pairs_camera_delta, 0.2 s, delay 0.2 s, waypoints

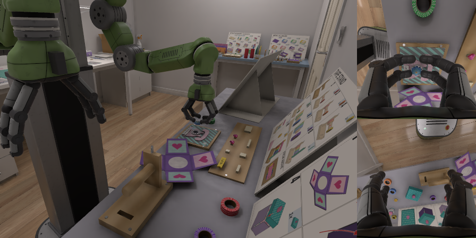R -213 15 386, -3 91 41, 60 -32 73, 126, tips 18 -74 147, 18 74 147, -18 74 147, -18 -74 147. L 78 10 812, -2 91 41, 90 20 -39, 5, tips 18 12 128, 18 -9 127, -18 -16 130, -18 17 130. Base. Camera 1186, 3 -91 -41

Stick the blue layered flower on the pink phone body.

R: position x=+0 y=+1 z=+0 rotation rx=-0.1 ry=+0.0 rz=+0.0 | L: position x=-11 y=+3 z=+18 rotation rx=+0.2 ry=+0.1 rz=+0.5 grip=-1 thumb thumb_x=+0 thumb_y=+1 thumb_z=+0 index index_x=+0 index_y=+0 index_z=+0 middle middle_x=+0 middle_y=+7 middle_z=-3 ring ring_x=+0 ring_y=-7 ring_z=-3 | base forward=+0 left=+0 turn_left=+0.0
